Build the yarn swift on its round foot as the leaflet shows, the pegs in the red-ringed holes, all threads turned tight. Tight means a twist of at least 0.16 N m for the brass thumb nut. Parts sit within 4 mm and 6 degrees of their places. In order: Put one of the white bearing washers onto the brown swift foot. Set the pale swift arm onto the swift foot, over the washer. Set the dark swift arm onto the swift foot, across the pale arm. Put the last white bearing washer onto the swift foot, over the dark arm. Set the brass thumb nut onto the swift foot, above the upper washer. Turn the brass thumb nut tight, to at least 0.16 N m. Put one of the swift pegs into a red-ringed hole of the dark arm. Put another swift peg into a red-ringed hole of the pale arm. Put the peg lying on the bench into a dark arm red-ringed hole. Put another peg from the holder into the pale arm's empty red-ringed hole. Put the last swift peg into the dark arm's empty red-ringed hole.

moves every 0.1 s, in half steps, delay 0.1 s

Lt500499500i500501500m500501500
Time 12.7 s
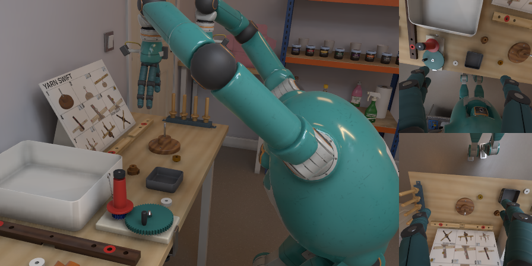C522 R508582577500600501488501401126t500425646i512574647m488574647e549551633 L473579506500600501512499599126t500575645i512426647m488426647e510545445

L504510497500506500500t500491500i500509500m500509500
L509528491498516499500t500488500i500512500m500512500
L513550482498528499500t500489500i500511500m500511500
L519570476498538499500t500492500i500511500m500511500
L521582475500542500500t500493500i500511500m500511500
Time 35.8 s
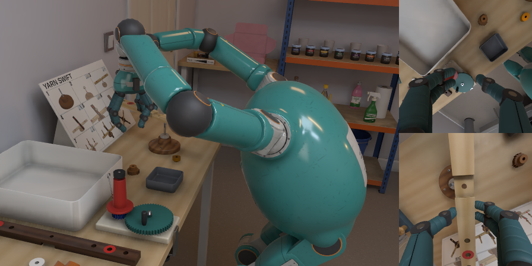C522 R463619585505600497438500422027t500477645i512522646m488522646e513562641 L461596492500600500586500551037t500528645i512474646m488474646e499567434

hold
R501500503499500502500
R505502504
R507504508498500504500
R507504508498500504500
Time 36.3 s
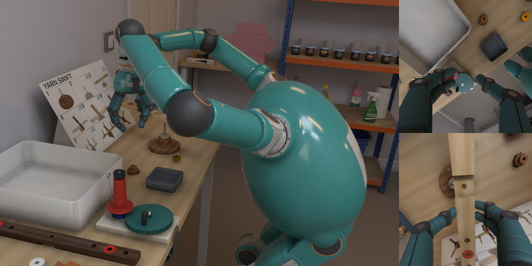C522 R464620585504600496438499422027t500477645i512522646m488522646e513563642 L461596492500600500586500551037t500528645i512474646m488474646e499567434

R507502508
R507502508
R505504507500500500500
R505504507
R507504508
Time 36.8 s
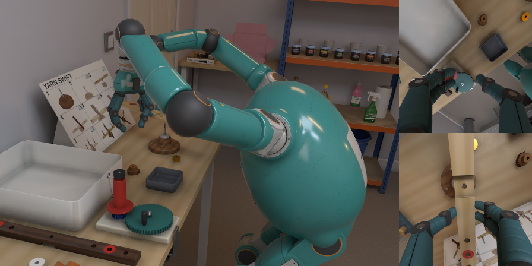C522 R465621587502600496438498421027t500477645i512522646m488522646e515563645 L461596492500600500586500551037t500528645i512474646m488474646e499567434

R507504508
R507504508
R505504507
R505504507
R505506507
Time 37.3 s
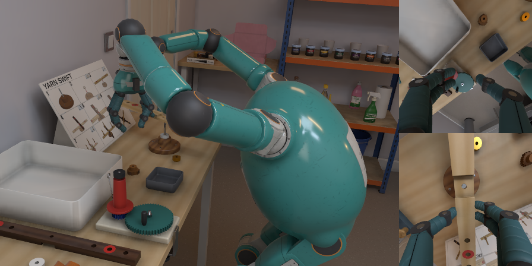C522 R467622589502600496438498421027t500477645i512522646m488522646e517563648 L461596492500600500586500551037t500528645i512474646m488474646e499567434

R506508505
R505508504
R501508503
R500510500
R500510500e502496501
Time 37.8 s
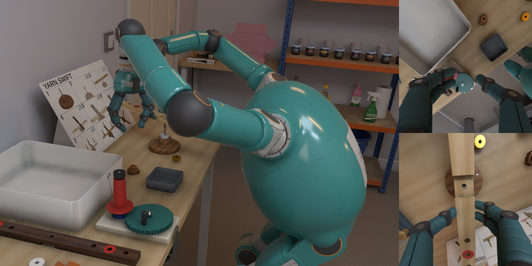C522 R468624591502600496438498422027t500477645i512522646m488522646e517564649 L461596492500600500586500551037t500528645i512474646m488474646e499567434

R500510500t500526489i500477491
R500510500
R502512501 L500502500
R500510500
R500510500
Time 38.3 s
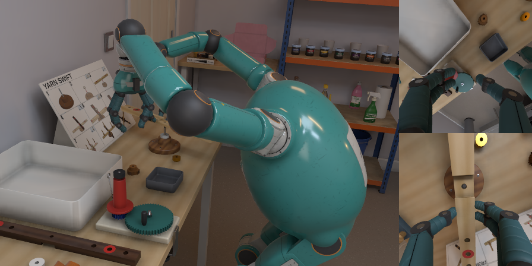C522 R469627591502600496438498421027t500477645i512522646m488522646e517565649 L461596492500600500586500551037t500528645i512474646m488474646e499567434

R500510500
R500510500
R500510500
R500510500
R500510500
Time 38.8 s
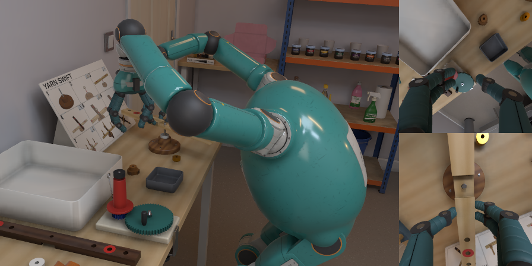C522 R469630591502600496438498421027t500477645i512522646m488522646e517566650 L461596492500600500586500551037t500528645i512474646m488474646e499567434

R500510500
R500510500
R500510500
R500510500
R499512502
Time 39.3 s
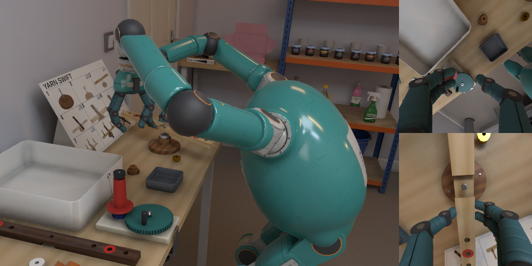C522 R469633591502600496438498421027t500477645i512522646m488522646e516567650 L461596492500600500586500551037t500528645i512474646m488474646e499567434

R499512502
R500510500
R500510500
R500510500
R499508502
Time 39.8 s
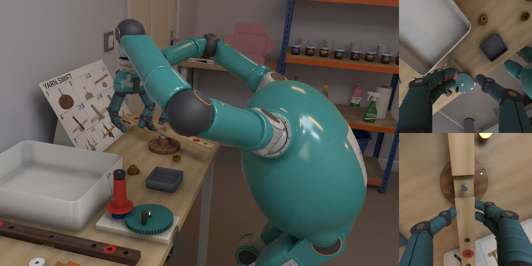C522 R469636591502600496438498421027t500477645i512522646m488522646e516569650 L461596492500600500586500551037t500528645i512474646m488474646e499567434

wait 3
Rt500514495i500488496m500488496
Rt500501500i500499500m500499500
Rt500499500i500501500m500501500
Rt500498500i500503500m500503500
R498502499t500497500i500503500m500503500
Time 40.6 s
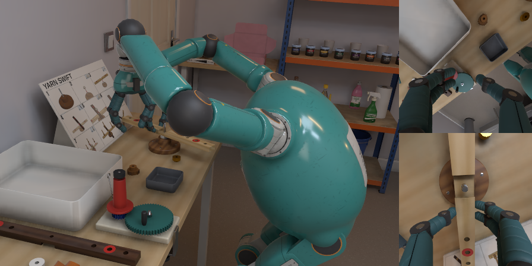C522 R469637591502600495438498422031t500476645i512524647m488524647e515569650 L461596492500600500586500551037t500528645i512474646m488474646e499567434

Rt500496500i500505500m500505500
Rt500496500
Ri500502500
Rm500501500
hold
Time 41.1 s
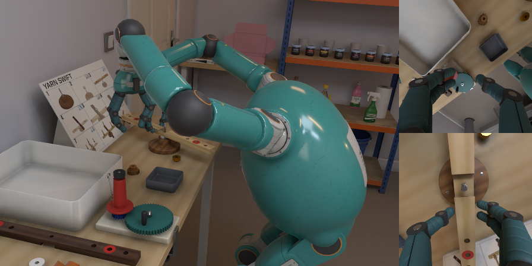C522 R468637591502600495438498422041t500471645i512529647m488529647e515569650 L461596492500600500586500551037t500528645i512474646m488474646e499567434

hold
hold
hold
hold
hold
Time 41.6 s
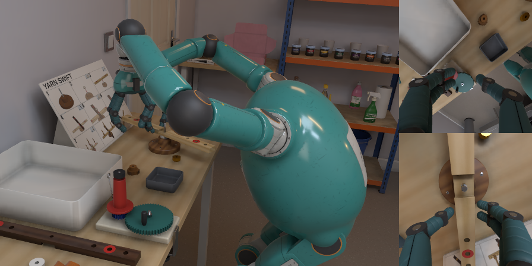C522 R468637591502600495438498421041t500470645i512529647m488529647e515569650 L461596492500600500586500551037t500528645i512474646m488474646e499567434

hold
hold
R502478501504502502500 L492492485500494500500t500504500i500495500m500495500
R504456502505502503500 L484484465500486500500
R508448511505500503500e516468499 L472490439500476500500
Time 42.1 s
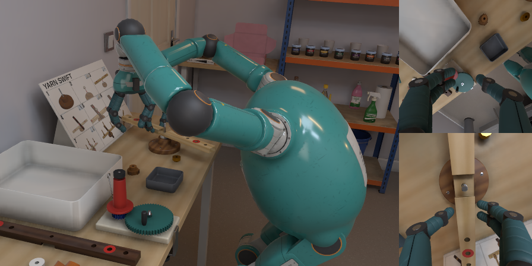C522 R469636591501600496438498422041t500470645i512529647m488529647e516569650 L461596491500600500585500552039t500529645i512473646m488473646e500567434

R515450525505500503500 L463504422500468500500
R527446545 L458516413500464500500
R538440563 L458524413498462499500
R544442573 L459534415498462499500
R545444576e567486549 L460542418499464502500
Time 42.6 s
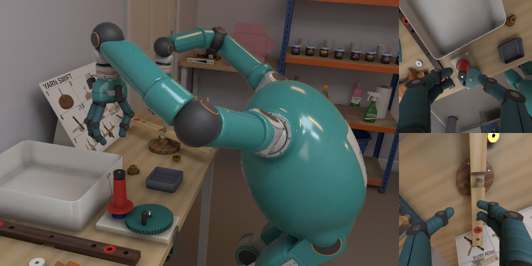C522 R474621600499600500437499422041t500470645i512529647m488529647e525562656 L451597471500600500567499574046t500532645i512469646m488469646e504571429

R545448576e569488545 L462550419499466502500
R547448577 L464556424499470502500
R548450579 L466564432499472502500
R547454581 L470572439497474501500
R547456581 L473580447497478501500
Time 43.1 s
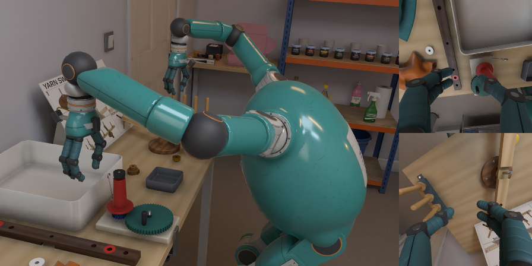C522 R485608618499600500438499422041t500470645i512529647m488529647e544560669 L441609452500600501544499590046t500532645i512469646m488469646e507575426

R548458579 L477586455500482500500
R546464578 L485590468500486500500
R543470572e556508518 L490586480499490502500
R533486556 L496568489
R523500536 L500546496
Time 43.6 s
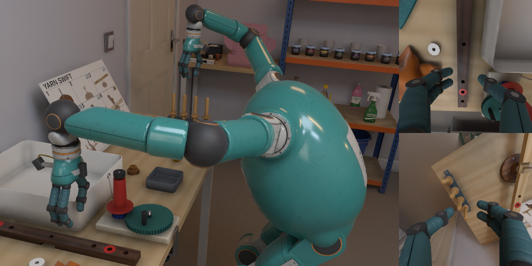C522 R499596642499600500437499422041t500470645i512529647m488529647e561564677 L435634439501600500526500597046t500532645i512469646m488469646e507579424

R509506518 L500524500
R502504505
hold
hold
L498512499
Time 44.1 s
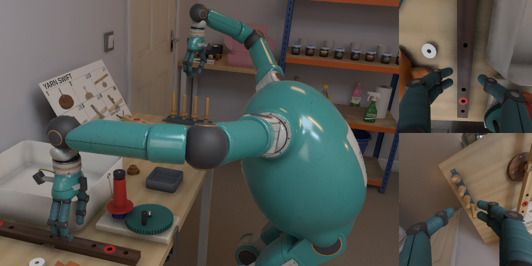C522 R502596647499600500437500422041t500470645i512529647m488529647e565565678 L434641439500600500526500597046t500532645i512469646m488469646e508580424

L499526497
L499534497
L499532497
L499530497500498500500
L499526497
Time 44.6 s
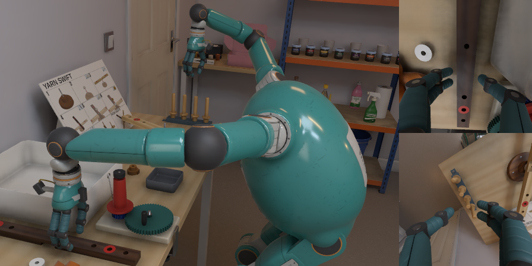C522 R502596647500600500437500422041t500470645i512529647m488529647e565565678 L434648438500600500526500597046t500532645i512469646m488469646e507580424

L499516497
L501506498
hold
hold
Lt500495500i500504500m500504500
hold
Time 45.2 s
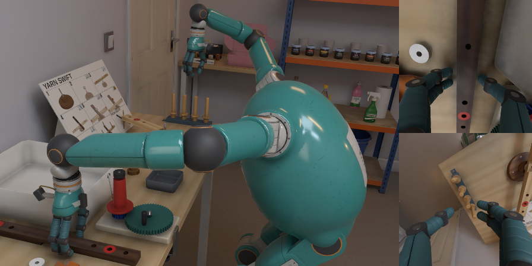C522 R502596647499600500437500422041t500470645i512529647m488529647e565565678 L434651438500600500525500597045t500532645i512469646m488469646e507581424

Lt500495500i500504500m500504500
Lt500495500i500504500m500504500
Lt500495500i500504500m500504500
Lt500501500i500504500m500504500
Lt500502500i500504500m500504500
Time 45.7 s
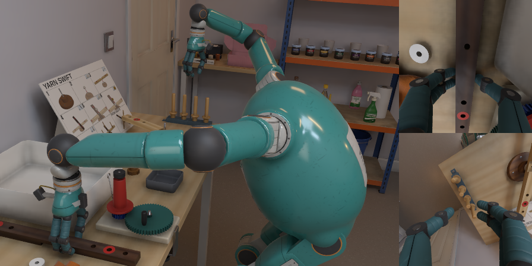C522 R502596647499600500437500422041t500470645i512529647m488529647e565565678 L434650438500600500525500597033t500526646i512476646m488476646e507581424

Lt500494498i500503499m500503499
Lt500482494i500510497m500510497
Lt500472489i500517494m500517494
Lt500472487i500521492m500521492
Lt500473488i500522492m500522492
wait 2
L499474502502500501500
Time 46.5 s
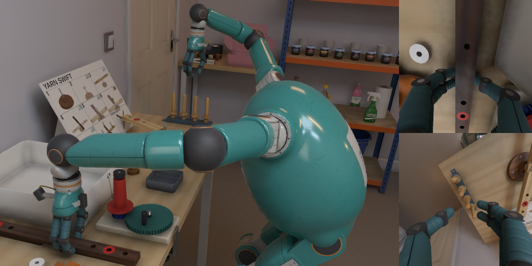C522 R502596647499600500437500422041t500470645i512529647m488529647e565565678 L434651438500600500525500597028t500522645i512477646m488477646e507581424

L499446502503500504500
L502420505502502505500
L505404512500506504500
L509396522502510505500
L512400535503514504500
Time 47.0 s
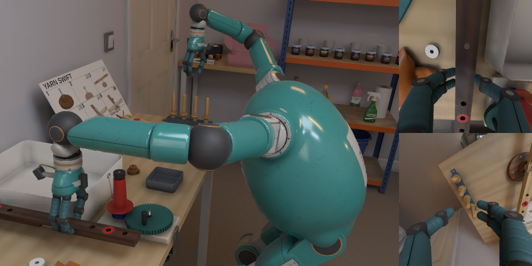C522 R502596647500600500437500422041t500470645i512529647m488529647e565565678 L434635439497600501527500596028t500522645i512477646m488477646e509579423

L514408549501522503500
L517416562500528500500
L520426572500532500500
L523438580500534500500
L526452584500536500500
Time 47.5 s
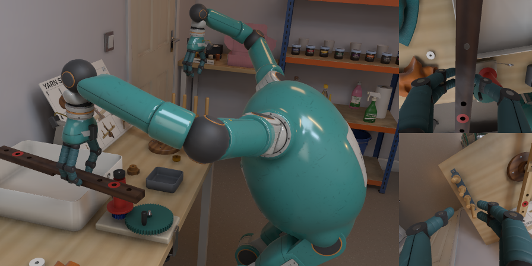C522 R502596647500600500437500422041t500470645i512529647m488529647e565565678 L439611453495600502547500588028t500522645i512477646m488477646e508576425

L526462584500538500500e482482518
L526470584503538499500
L525476586503536499500
L524484583500536500500
L524486583500538500500
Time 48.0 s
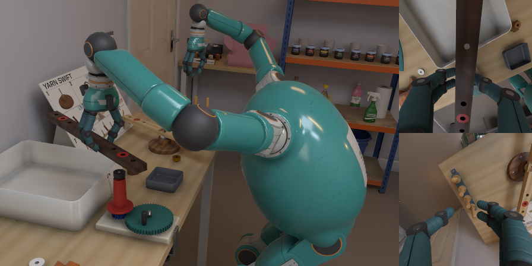C522 R502596647500600500437500422041t500470645i512529647m488529647e565566678 L446601476497600504574500567028t500522645i512477646m488477646e502572430

L526490584503538499500
L525494586503536499500
L523498585502536501500e473484533
L524500583502536501500
L526502584500538500500
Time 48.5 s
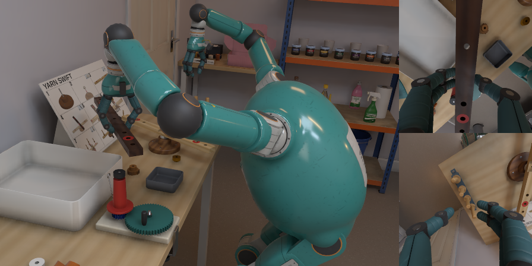C522 R502596647500600500437500422041t500470645i512529647m488529647e565566678 L453599498498600505593500538028t500522645i512477646m488477646e494569438

L526506584500538500500
L526508584503536499500
L526510584503536499500e469488549
L526512584500536500500
L526512584502538501500
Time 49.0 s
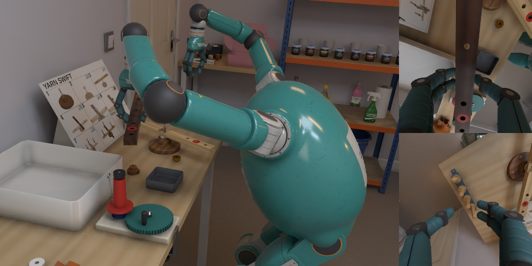C522 R502596647500600500437500422041t500470645i512529647m488529647e565565678 L460601519500600505600500507028t500522645i512477646m488477646e485566451

L524516583503538499500
L523518585503536499500
L526522584500536500500e473498569
L526524584500536500500e477498569
L526526584500538500500e478504572
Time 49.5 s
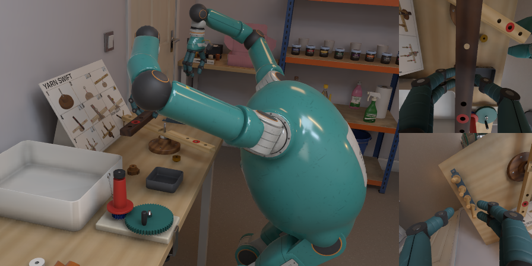C522 R502596647500600500437500422041t500470645i512529647m488529647e565565678 L467605541502600505596500473028t500522645i512477646m488477646e476565469

L524530583503536499500t500474489i500523491m500522492e480510573
L522532578503534499500
L521534566502530501500
L515534543500518500500
L506530519500508500500
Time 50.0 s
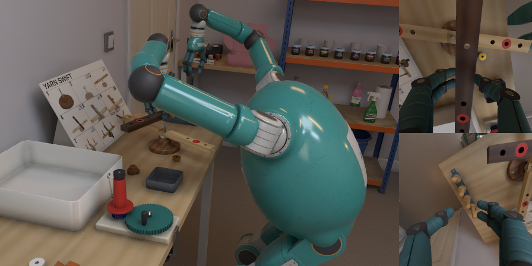C522 R502596647500600500437500422041t500470645i512529647m488529647e565565678 L474614565503600504580500441028t500522645i512477646m488477646e471568488

L500518504
L500506500503500499500
hold
hold
hold
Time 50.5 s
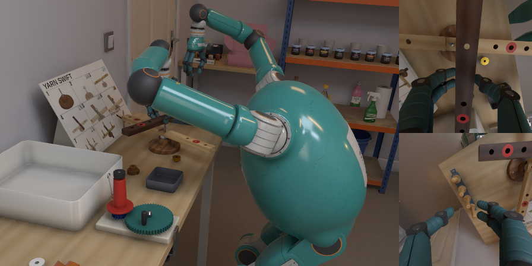C522 R502596647499600500437500422041t500470645i512529647m488529647e565565678 L475619567503600504578500438028t500522645i512477646m488477646e470570491

L497500501502500501500
L496504505503500504500
L492506507
L492506507502500501500
L492504507
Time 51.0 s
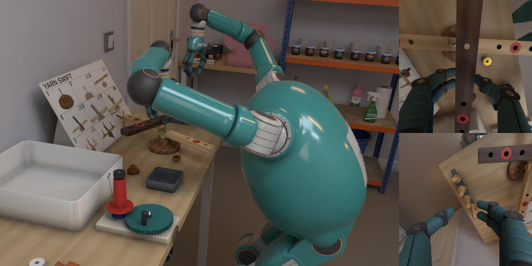C522 R502596647499600500437500422041t500470645i512529647m488529647e565565678 L474620568502600505578502438028t500522645i512477646m488477646e470570491

L495504506
L495504506
L492506507
L492506507
L495506506
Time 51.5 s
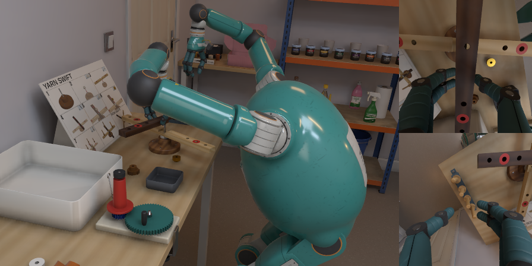C522 R502596647500600500437500422041t500470645i512529647m488529647e565565678 L472621570502600506578502438028t500522645i512477646m488477646e470572492

L495504506
L492504507
L492506507
L493506505
L495506506
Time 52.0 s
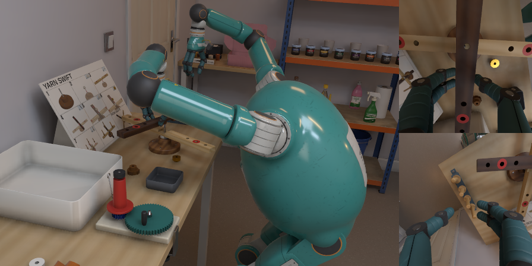C522 R502596647500600500437500422041t500470645i512529647m488529647e565565678 L470623572502600506578502438028t500522645i512477646m488477646e469573494

L495506506
L496508505
L496510503
L499510502
L499510502
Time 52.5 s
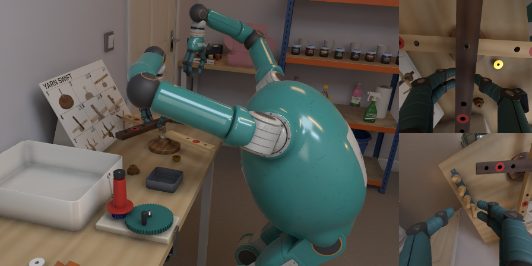C522 R502596647500600500437500422041t500470645i512529647m488529647e565565678 L469626573502600506578502438028t500522645i512477646m488477646e469574495

L499510502
L500510500e500500500
L500510500e500500500
L500510500e499502502
L500512500e499502497
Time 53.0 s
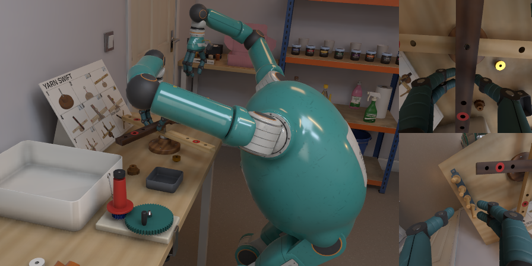C522 R502596647499600500437500422041t500470645i512529647m488529647e565566678 L469628573502600506578502438028t500522645i512477646m488477646e469575495

L500512500e498506499
L500510500e498506499
L500510500
L502510501
L501512498
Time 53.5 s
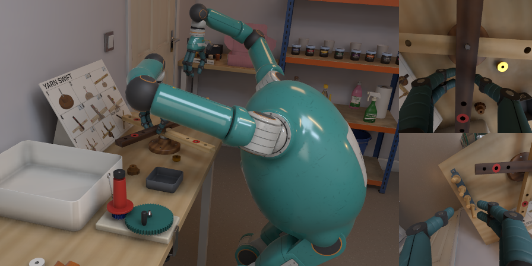C522 R502596647499600500437500422041t500470645i512529647m488529647e565565678 L469632573501600506578502438028t500522645i512477646m488477646e468576495

L500510500
L500512500
L500514500
L500498500
hold
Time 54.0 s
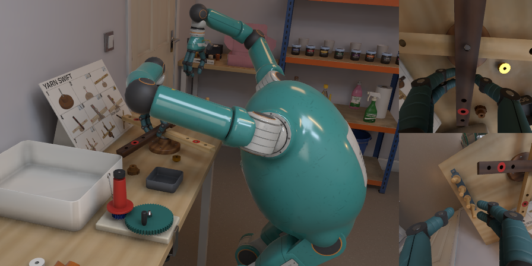C522 R502596647499600500437500422041t500470645i512529647m488529647e565565678 L469634573502600506578503438028t500522645i512478645m488477646e468578495

hold
hold
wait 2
L501500498
L501500498497502501500
hold
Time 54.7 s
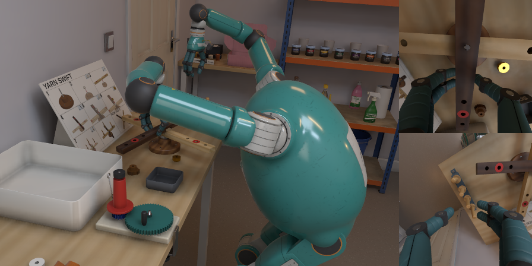C522 R502596647500600500437500422041t500470645i512529647m488529647e565565678 L469633573502600506578502438028t500522645i512478646m488477646e468577495

L499500502
hold
hold
L502498501
hold
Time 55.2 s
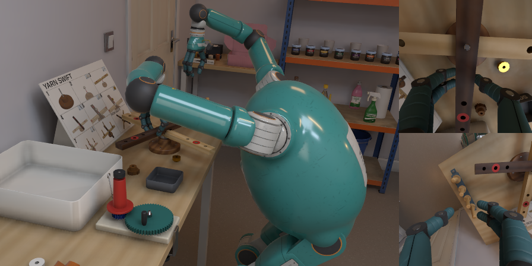C522 R502596647499600500437500422041t500470645i512529647m488529647e565565678 L469633573501600505578502437028t500522645i512477646m488478646e468577496

L502500501
hold
L503500499
hold
hold
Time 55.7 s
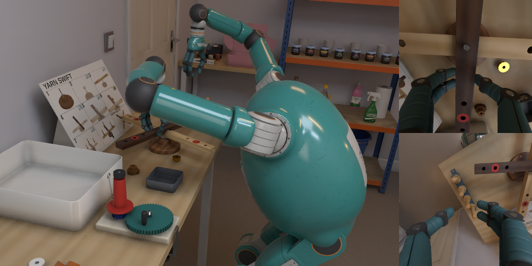C522 R502596647500600500437500422041t500470645i512529647m488529647e565565678 L469633573501600505578502437028t500522645i512477646m488478646e468577496

L500498500
hold
hold
L501502498
L500506500
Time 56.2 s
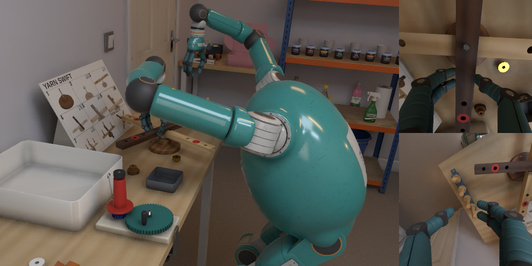C522 R502596647500600500437500422041t500470645i512529647m488529647e565565678 L469633573501600505578502437028t500522645i512477646m488478646e468577496

L500510500501500498500
L500510500
L500510500
L500512500
L500498500
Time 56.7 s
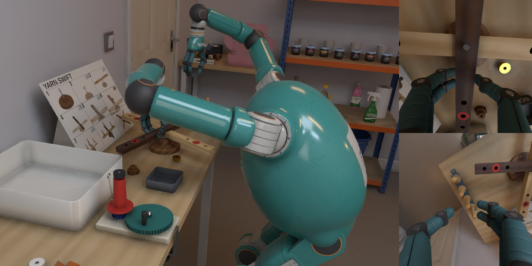C522 R502596647499600500437500422041t500470645i512529647m488529647e565565678 L469635573502600505578502437028t500522645i512477646m488477646e468578495

hold
hold
hold
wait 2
L500500500502500501500
hold
